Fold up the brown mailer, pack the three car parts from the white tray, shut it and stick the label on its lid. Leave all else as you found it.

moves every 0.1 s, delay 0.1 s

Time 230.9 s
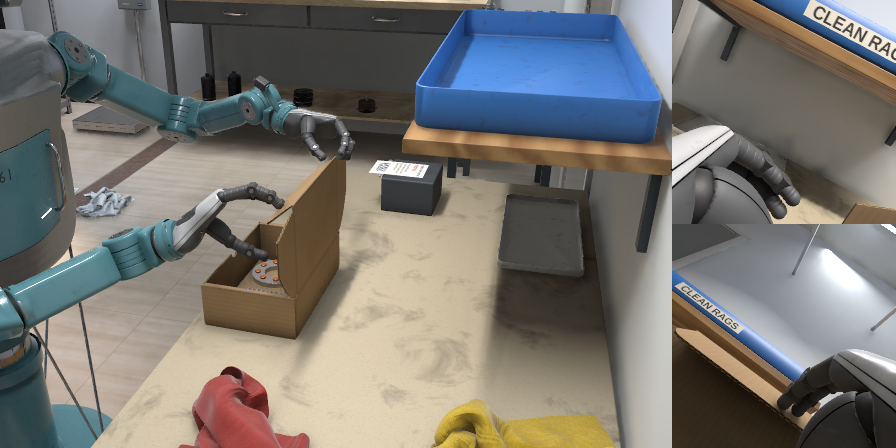C526 R473618493596529495529404497079t515498624i521590626m504595625e367631447 L496612559523534409403503477021t515471625i521436625m504436625e409621641

R480499464526494502500t500512500
R476497457532493503500t500511500e465494469
R480494457534493507500t500510500i500501500m499500500
R487491461534493510500t500510500m500501500
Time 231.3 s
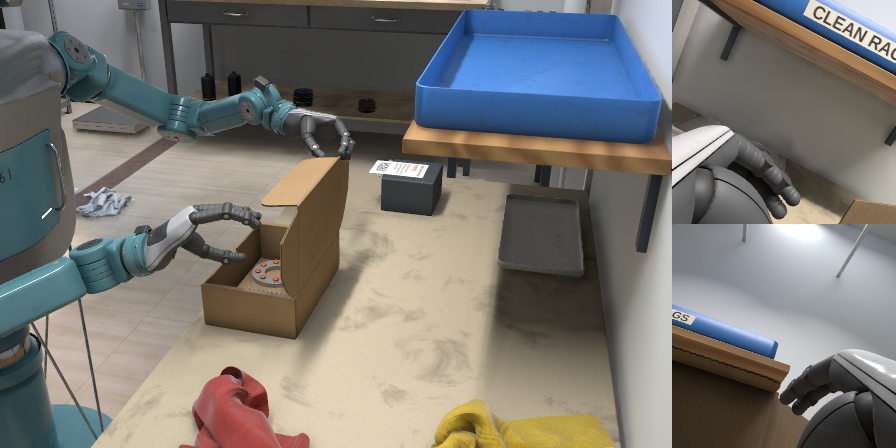C526 R464617479594531514534413464069t515512625i521595625m504596626e356631437 L496612559522534409403503477021t515471625i521436625m504436625e409621641

R492490464533492512500t500509500 L500500500
R494489465532492513500t500508500e484471471
R496490466532493514500t500508500e486466471 L501500499
R500492468531493514500t500505500 L502500497499500500500
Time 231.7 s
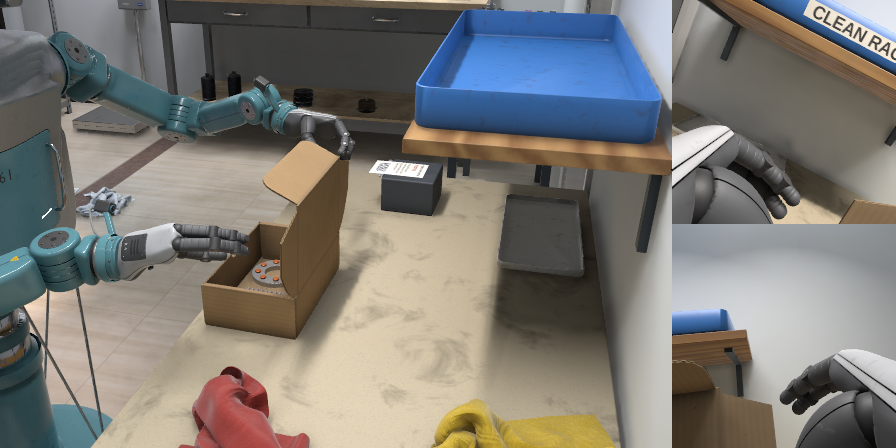C526 R461613465584535541554447434059t515522625i521596625m504597626e347622425 L496612559523534409403503477021t515471625i521436625m504436625e409621641

R514496473527493515500t500503499i500494501m500496500 L508501490498501501500
R528500479523492515500t500499500i500498500m500498500 L514501482498501501500
R539502485519493513500t500501500i500494500m500493500 L518501476498501501500
R541503492515494511500i500491499m500489499 L516502472498501502500
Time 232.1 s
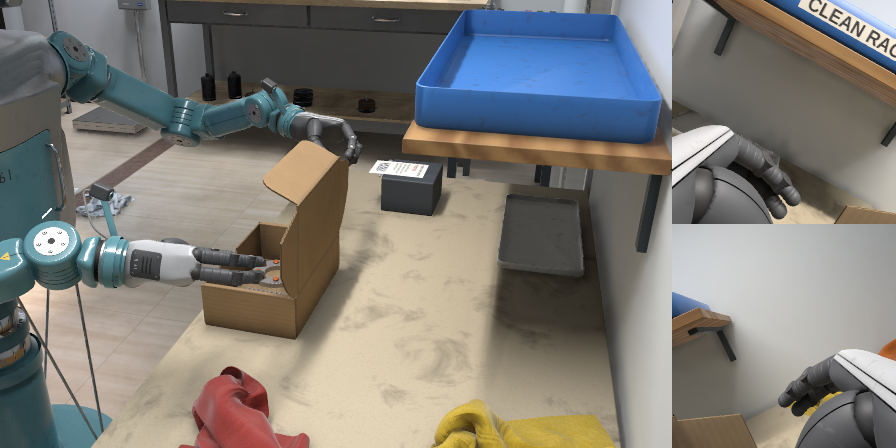C526 R468612455571532562568487428053t515526624i521592626m504595626e348608418 L501612554521532408402502478021t515471625i521436625m504436625e412622637

R530502506508497507500i500490500m500488500e531482506 L507500473498501501500e512501478
R516501518502499503500t500502500i500489500m500488500 L498500475
R508502525t500502500i500488500m500488500 L493500477
R507501524i500488500m500488500 L493500478
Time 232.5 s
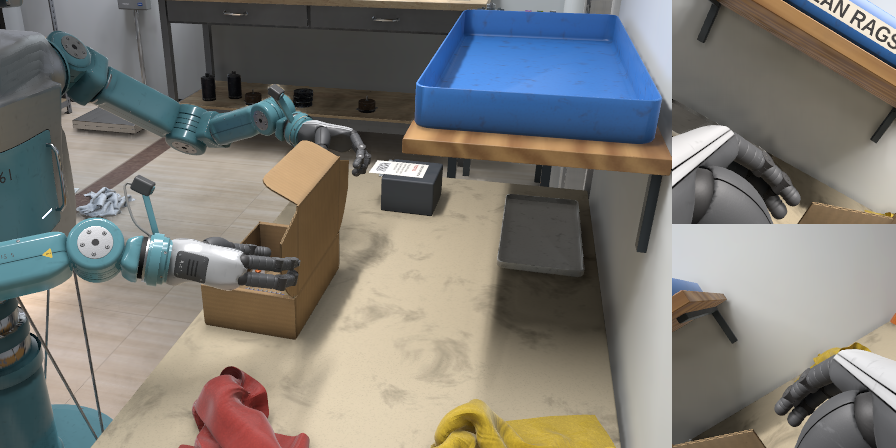C526 R478612459566531569572500431038t515527625i521580626m504580625e360601420 L503612542519531407402500480021t515471625i521436625m504436625e417623628

R505501515i500487500m500488500 L496500486
R501501506t500504499i500497500m500499500 L498500495
Rt501517495i500491497m500497498
Rt500499500i500497500m500495500
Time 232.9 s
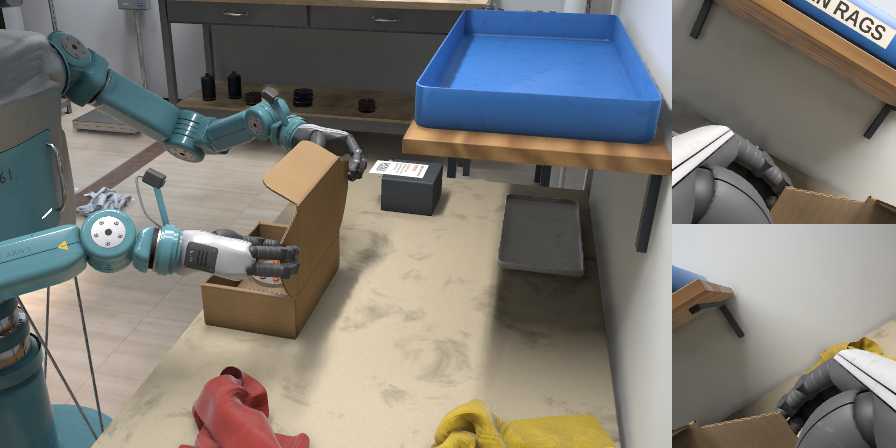C526 R480612464566531568572500431024t515530624i521568626m504570625e363604423 L501612537520531407402500479021t515471625i521436625m504436625e417625623

Rt500500499i500496500m500497500 Lt500497500i500502500m500502500
Rt499496502i500500501m500498501 Lt500494500i500504500m500504500
Rt500500501i500496500m500495500 L500500500m500504500
Ri500496500m500495500 Lt500495500i500504500m500505500
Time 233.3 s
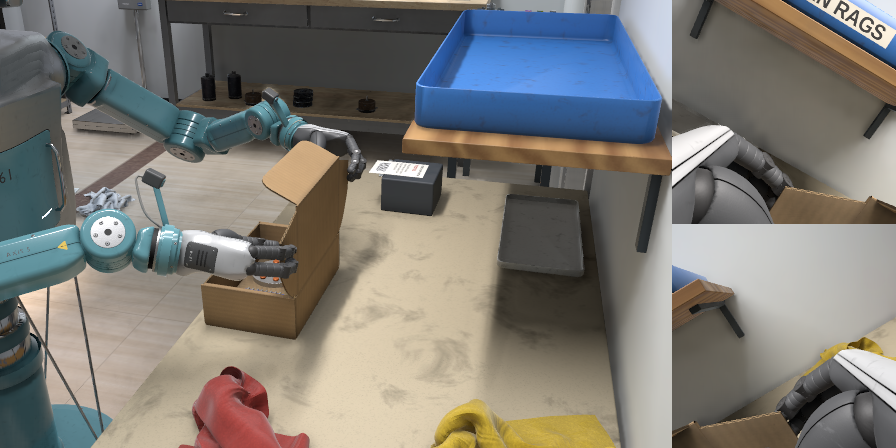C526 R480612464566531568572500431017t515533624i521564625m504566625e363604423 L501612537520531407402500479015t515467625i521438625m504438625e417625623

Rt500503501i500496500m500495500 Lt500495500i500504500m500505500
Ri500496500m500495500 Lt500495500i500504500m500505500
Rt500504500i500496500m500495500 Lt500495500i500504500m499500500
Rt500505500i500495500m500495500 Lt500495500i500505500m500499500
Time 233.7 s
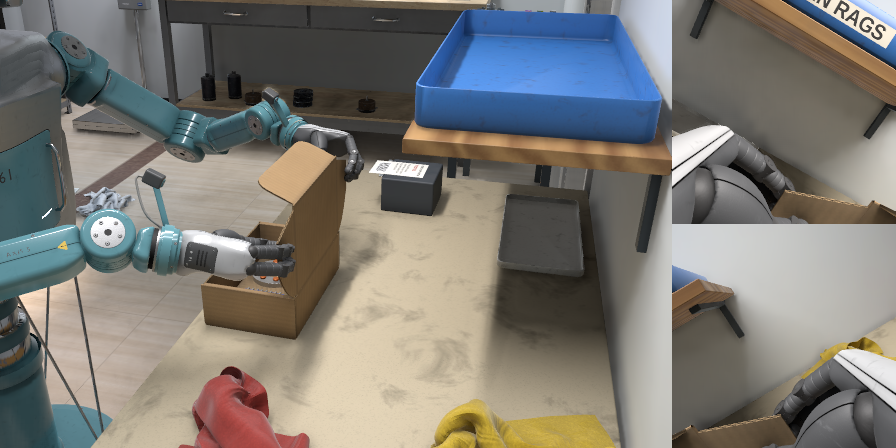C526 R480612464566531568572500431009t515535625i521558625m504560625e363604423 L501612537520531407402500479005t516462625i521443625m504443626e417625623

Rt500505500i500495500m500495500 Lt500500499i500505500
Rt500505500i500495500m500501500 Lt500497499i500501500m500502500
Rt500502499i500498500m500498499 Lt500491497i499504498m500503499
Rt501508497i500496498m500496498 Lt501484495i499507497m500505498
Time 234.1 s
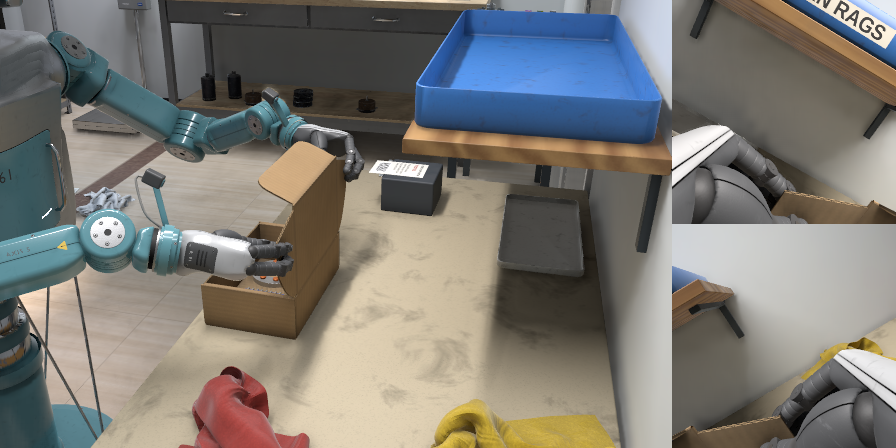C526 R480612464566531568572500430003t515539625i521555626m504558626e363604423 L501612537520531407402500480003t515461625i521445626m504442626e417625623

Rt501513495i499492496m500494498 Lt502482493i499509496m500506497
Rt502516494i499491496m500494498 Lt502484494
R499500501500501500500 L499501500500498500500i499510496
R492502507500508500500t502515494i499491496m501494497 L489502500501491500500
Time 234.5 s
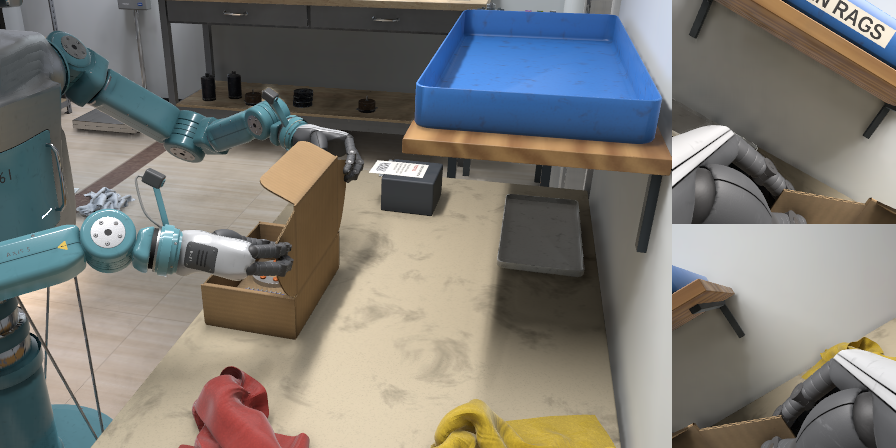C526 R480612464566531568572500431000t515540624i521553625m504556626e363604423 L501612537520531407402500479000t515458624i521445625m504443625e417625623

R484503513500516500500 L478503499501483500500
R480504518500521500500 L472504496500479500500
R482505522500522500500e508527521 L473505492499478501500
R485506526501522500500 L474507488499478501500e475526457
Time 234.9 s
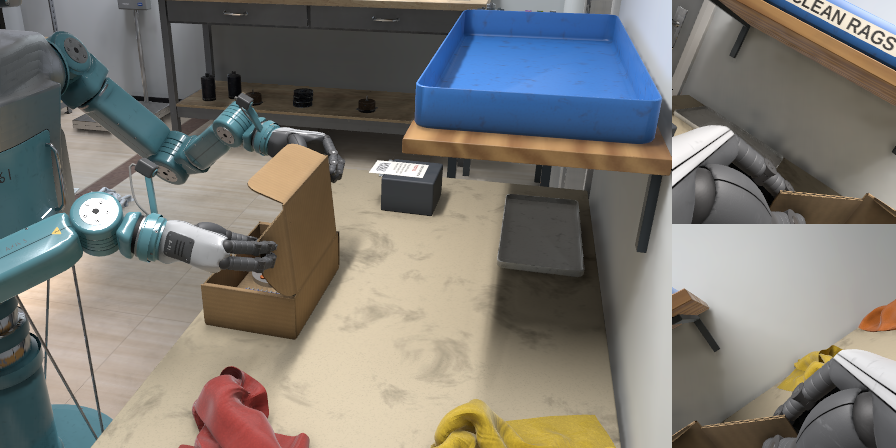C526 R474613468580531551554499416000t515542623i520554625m505557626e362613426 L493613538542531415410501457000t515457624i520445625m503442625e410635616

R487508528501521500500t502511496i500489496m500492496 L475508484500478501500e481518459
R492509530500520500500 L478509481500480501500e488509464
R495510529500517501500 L480511480500483500500e494503470
R493513523500511502500t500513495m500495498 L482514485501489501500e498501485
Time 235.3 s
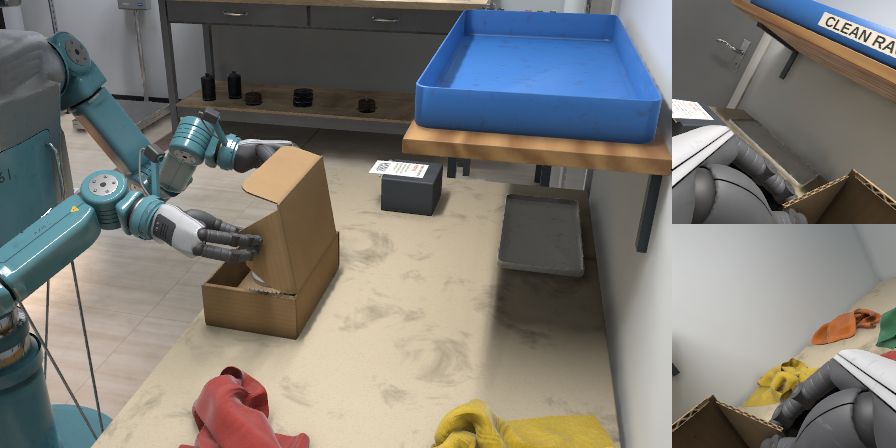C526 R469615477592530524526500403000t516541624i521555625m505555624e369623439 L484615533566531431427500431000t517458624i520444625m504444625e402643600

R490517517500505503500 L482517491501495502500t499486495e500500499
R488520512500501503500 L484520496502499503500e500500510
R487523508500499503500 L485523500502501503500e496503514
R487524504500498503500 L487525503
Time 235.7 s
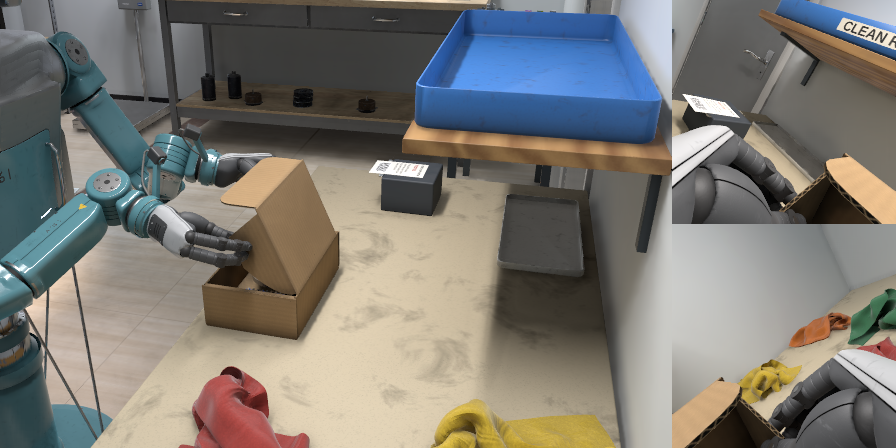C526 R463621481593532515516500401000t515540624i521556626m505555625e371627447 L478620532572532438435501424000t515457624i521442626m504443625e402643598

R489523501 L490523505e483509511
R494515501 L494516503
R497508500 Li500515494m501504498
hold
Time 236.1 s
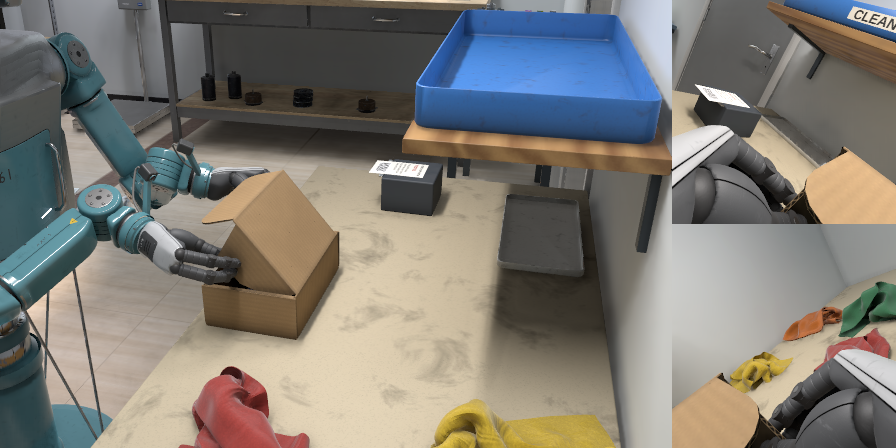C526 R460627481593533516517500401000t516540624i521556626m505555625e367631446 L474627533571533438434501425000t516458624i521442626m504444625e396646602

Rt500515495i499487495m500497499
Rt500512496i499490496 Lt499485494i498513495m500503499
Rt500504499i500497499m500499500
R499503501t500500499i500501500m500501500
R498503501t500499500i500502500m500502500 Li499514494
Rt500499500i500502500m500503500
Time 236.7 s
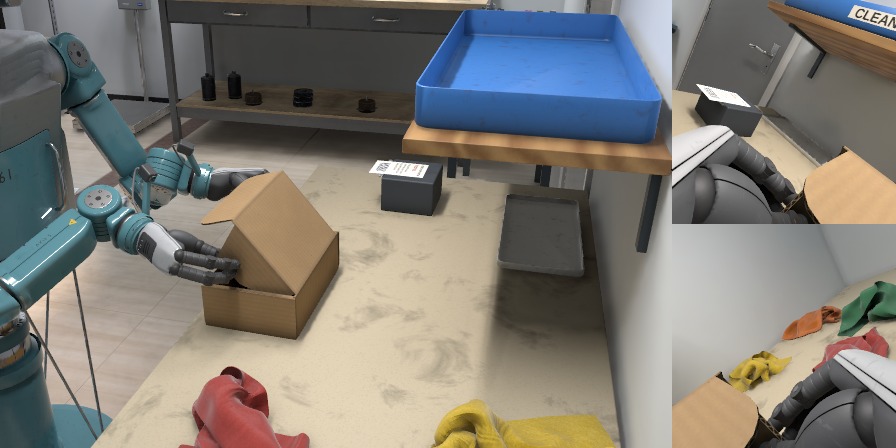C526 R459627482593534516517500402003t517538624i522556626m505555625e366631446 L474627533571533438434501425000t516458624i521443626m504444625e396646602

R499501500t500498500i500502500m500503500
R499500500t499495500i500506500m500506500
R498500501t499488499i500511499m500511500
R496500501t499482499i500515499m500513500
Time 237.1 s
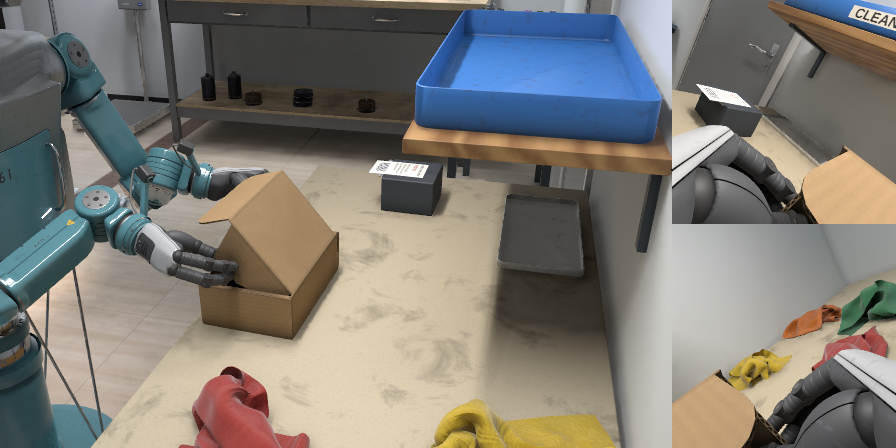C526 R458628482592534517518500402012t516534624i522561626m505560625e366631445 L474627534571533438434501425000t516458624i521443625m504444624e396646602

R485500501t499485500i500513500m500513501
R475499497500498501500t500492500
R475495480499487504500e468484459
R481490465497475506500e453459434
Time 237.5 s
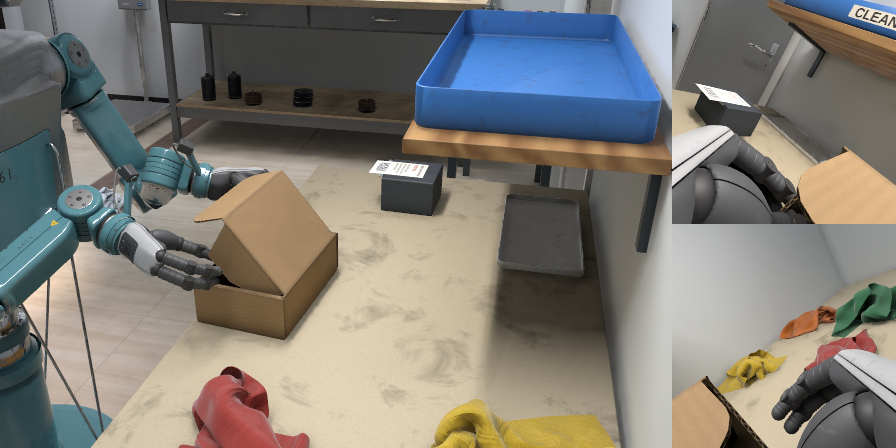C526 R451627481591535520522500402042t515518624i522575625m505574626e362632443 L474627534571533438434500425000t516458624i521444625m504444624e396646602

R491483466493467505500e452442434
R499477478489464504500e462439450
R507472490485464502500e478444467 Lt499486495i499514495
R512469498484465499500e494451480
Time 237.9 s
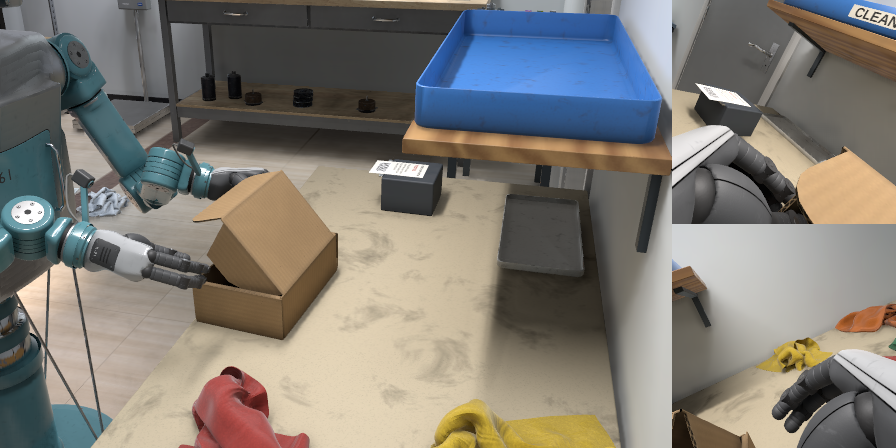C526 R448621470571547553563492423042t515518624i522576625m505575626e345612418 L474627534571533438434500425000t516458624i521444625m504444624e396646603

R514471503485468498500
R513474505486471499500
R514477511487477500500
R516481525489484503500
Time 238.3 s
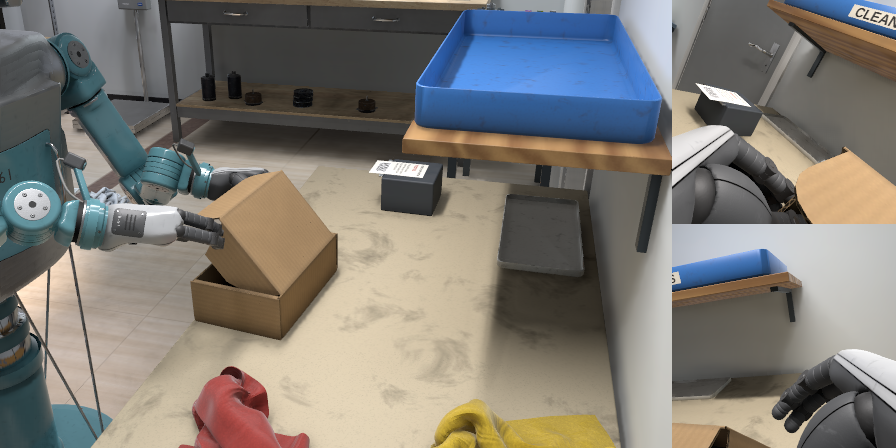C526 R452610473544559568590478461042t515518624i522576625m505575626e345593412 L474627534571533438434500425000t516458624i522444626m504444624e396646603

R518488542490491507500
R519494553490497510500e554486522
R520497557491500511500e558485530
R520497558491502512500e558484537 Lm500501500
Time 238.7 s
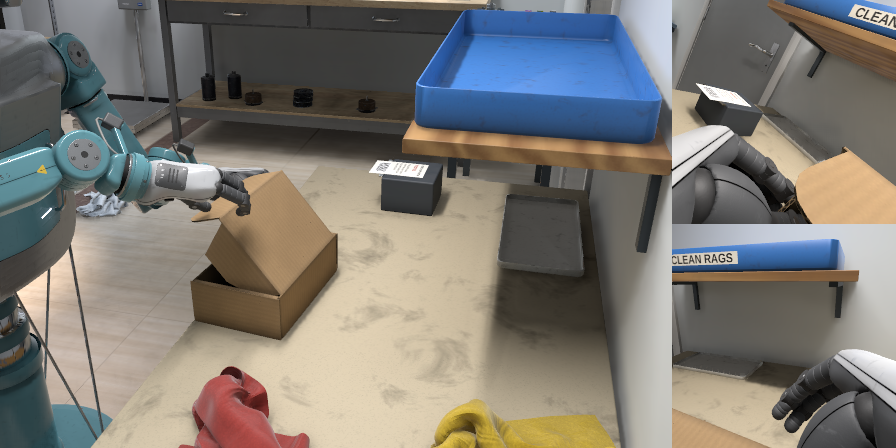C526 R458606491529573562595483475042t515518624i522576625m505575626e363585418 L474627534571533438434500425000t516458624i522444626m504444624e396646603

R519498558491502512500e556483545
R519498558491502511500e551481551
R517501551492502509500e541484550
R513508536494501505500e526493537
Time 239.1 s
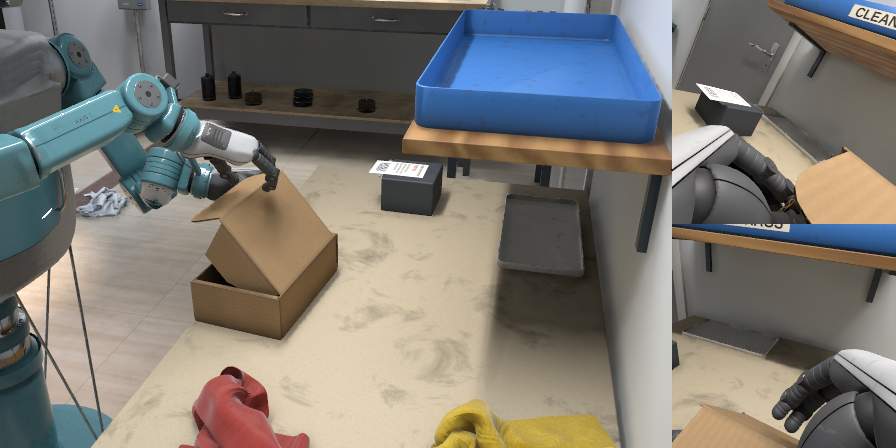C526 R466605515517584552596496474042t515518624i522576625m505575626e386577436 L474627534571533438434500425000t516458624i522444626m504444625e396646602

R508514519497500501500
R505519507498500498500
R502518501499500497500
R500512500
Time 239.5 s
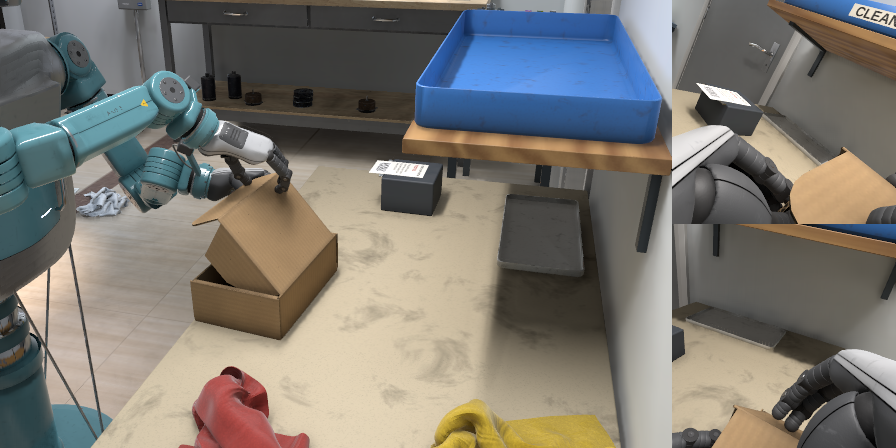C526 R469611522517587547596496473044t515517624i522576625m505576626e393577447 L474628534571534438434500425000t515458624i522444626m504444625e396646603

Rt500501501m499499500
Rm499498499
hold
Rt499501500m499497499
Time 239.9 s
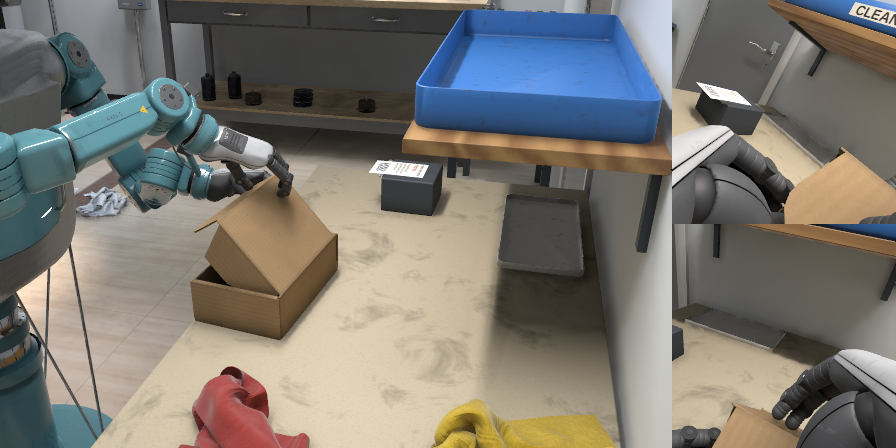C526 R469612522518587547596495473044t516518625i522576625m505578625e393578447 L474628534571534438434500425000t515458624i521444626m504444625e396646603

Rm499496500
Lt500489497i499511496
Rm499495500 L500500500t500496499i500504499m500501500
Lt500501500i500499500m500499500
Rm499495499 L499500500i500499500m500498500
Rt499501499m499495499 Lt500501500i500498500m500498500
Rm499495499 L499500500t500502500i500498500m500497500
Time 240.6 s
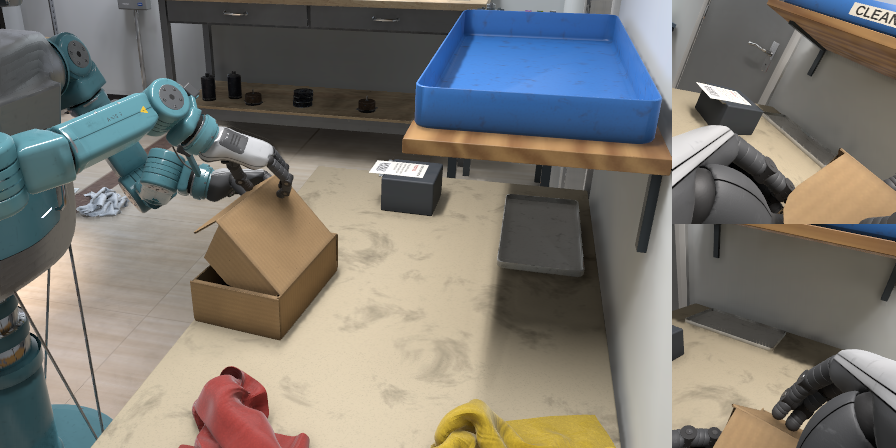C526 R469613522518587547596494474044t515517625i522576625m504577625e393579447 L474628534570534437433500425003t514460625i522442626m504443625e396646603

L499500501t500507499i500495499m500494500
L498500501t501513499i500490499m500489500
Rt500502500 L496500502t501517500i500486500m500486500
L488499508t500518500i500483500m500483500
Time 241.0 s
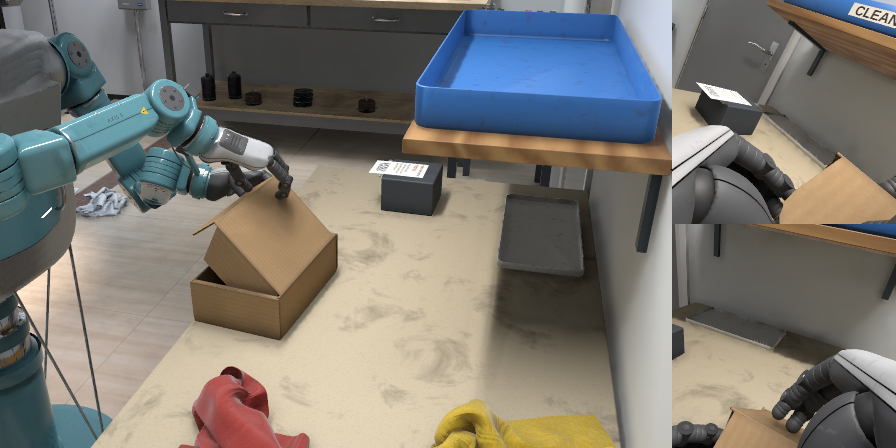C526 R469613522518587547596495474043t515517624i522576625m503575625e393579447 L473628534570534437433500426015t515466624i522437625m504436625e395646603

L481498517502502502500t500518500i499483500m500484500
Rm500496500 L488496524509509507500t500518500i499483500m500482500
L501493527516518512500t500519500i500483500m500482500e524481542
L512491527521525514500t500514500e538467547
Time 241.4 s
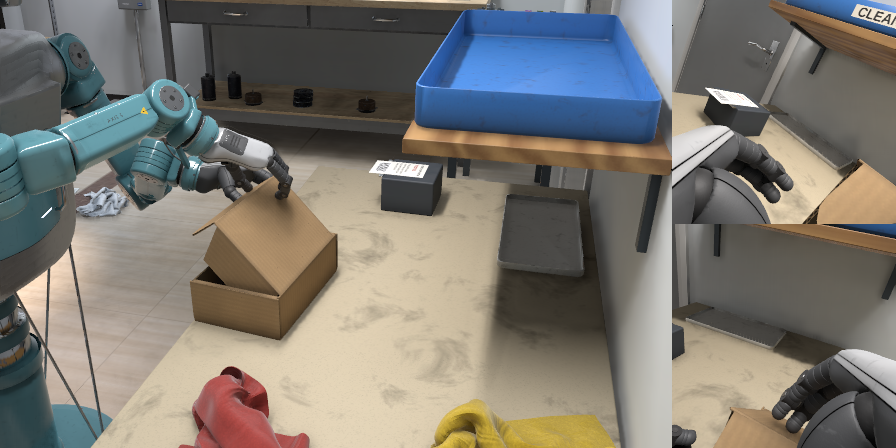C526 R469613522517587547596495474043t515518624i522576625m503575625e393579447 L468627540565540436429501429058t515488624i521416626m504416625e393646610

Rm501497499 L516492524522528514500m500495500e538460545
L520498513519532511500
Rm501498499 L525505503513536507500
L530510494508538504500
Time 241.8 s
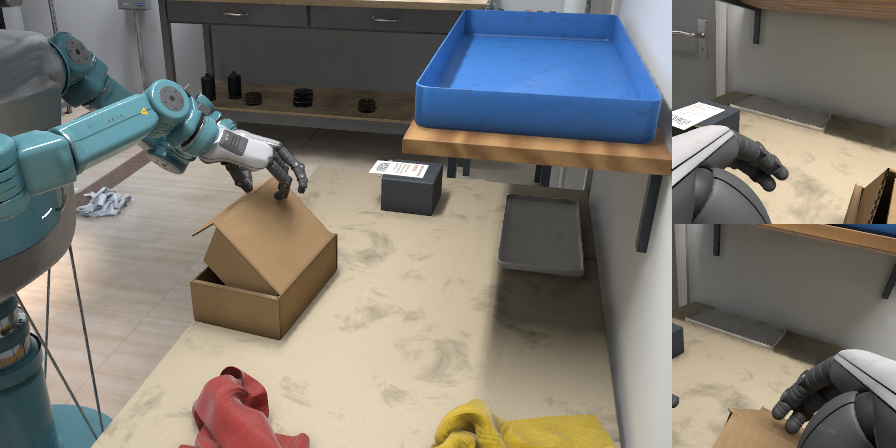C526 R469613522517587547596495473042t515518624i522576625m504574625e393579447 L472626549528569434407502463083t515502624i521404625m504404625e408631629

Rm500499499 L532513489505539502500
Rm500499500 L532515486503538501500
L532515486502536500500
L528513485501531500500
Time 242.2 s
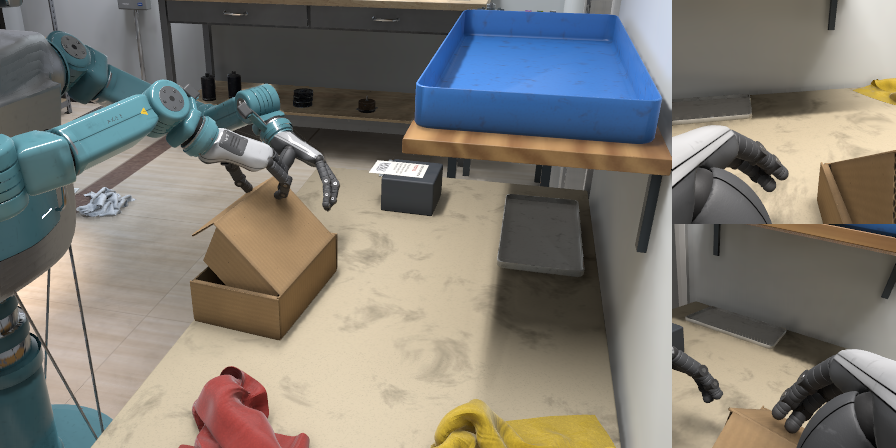C526 R469613522517587547596495474042t515518624i522576625m505574625e393579447 L484631546488576437402499518084t515503624i521404625m504404625e418619631

Rm499500500 L522512485501526500500
L518512486502524499500
L511513481502518499500
Rt500501501 L502514475501510499500
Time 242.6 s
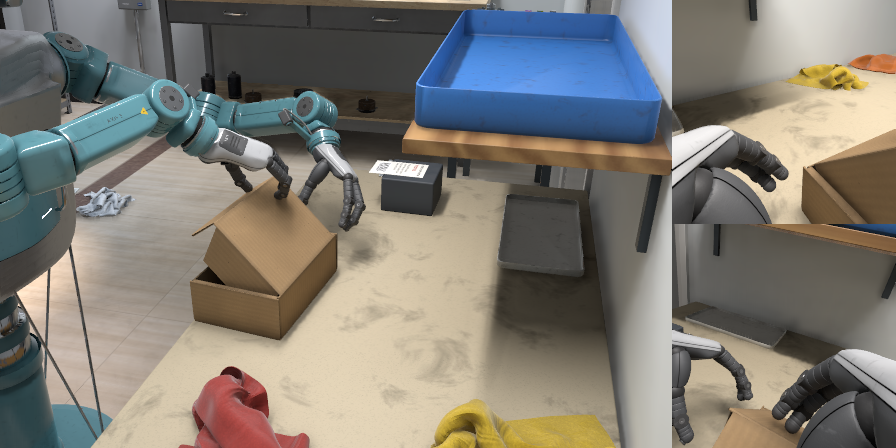C526 R469613522517587547596495474042t515518624i522576625m504575625e393579447 L493636541463577448417499556083t515503624i521404625m504404625e429611613

Rm500501500 L495514475
L491511480
L492507488
hold
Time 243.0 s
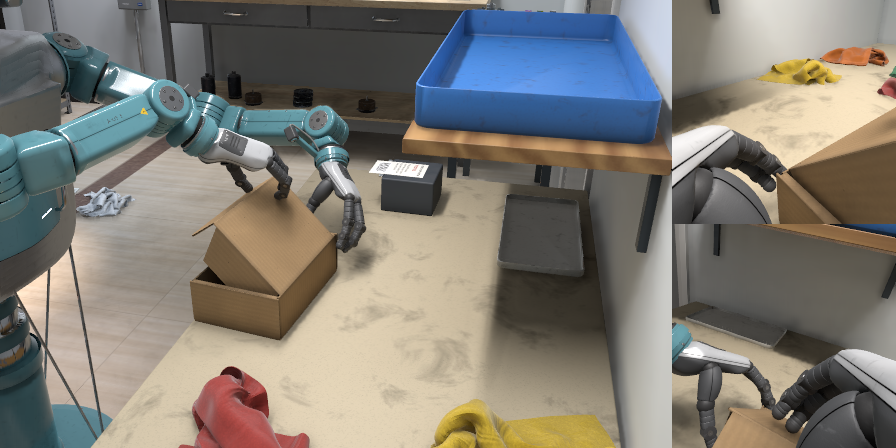C526 R469613522517587547596495474042t515519625i522576625m504575625e393579447 L492641531459578452423499564083t515503624i521404625m504404625e431610604

Rt499500499
hold
hold
hold
R500508501497505493500
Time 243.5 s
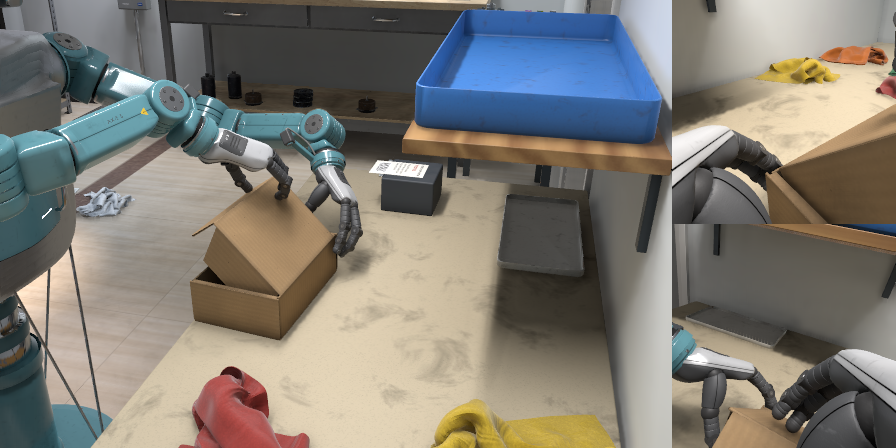C526 R469613522517587547596495474043t515518624i522576625m504576625e393579447 L491641530460578452423499563083t515503624i521404625m504404625e430611604

R500516501495510486500
R500520502494508482500
R500520501493504481500e500520503
R498521502493501483500e499520502
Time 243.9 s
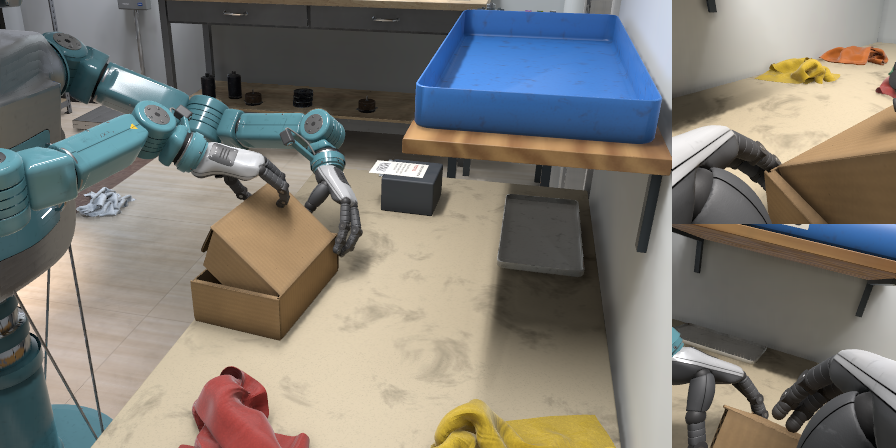C526 R469619522538584539590475466044t515517624i522576625m504576625e394584447 L491641530460578452423499563084t515503624i521404625m504404625e430611604

R496521502494500485500e498521502
R495522502496500488500m501499500
R496520502497500493500 Li499501500
R496514502502501506500t499503500
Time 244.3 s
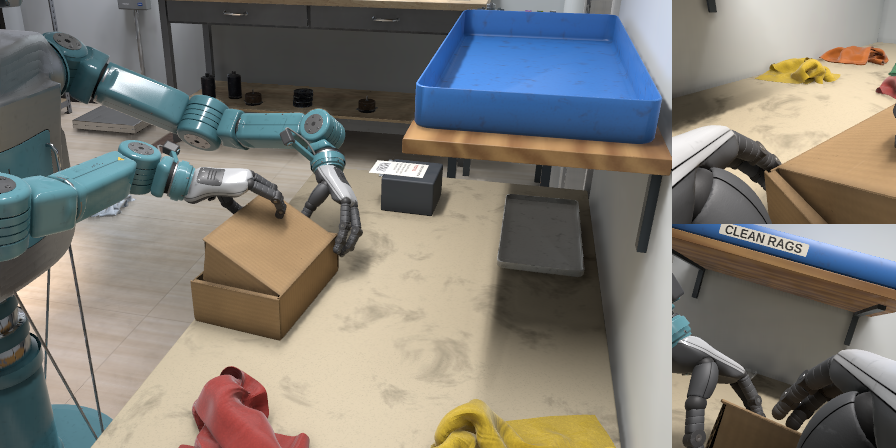C526 R468626523555577533583455468046t515516624i522576625m505577625e393592448 L491641530460578452423499563084t515503624i521404625m504404625e430611604

R497508502507501519500t500504500i499498500e502491500
R498507502511500528500t501509499i499495499e503483500
R499508501512500531500e503484501 Li500501500
R500512501511500527500e503491503
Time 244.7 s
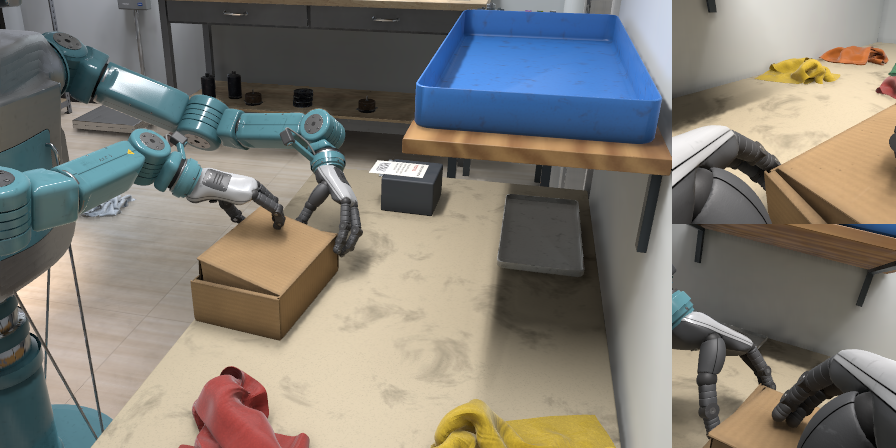C526 R466629523532585541592482464047t515515625i521573625m505581626e393590448 L491641530460578452423499563084t515503624i521404625m504404625e430611604

R500515501509500520500t501509499m499493499e503498504 L500501500
R500512501505500512500m499494499
Rt499495501i500505501m499498500 Li501500500
hold
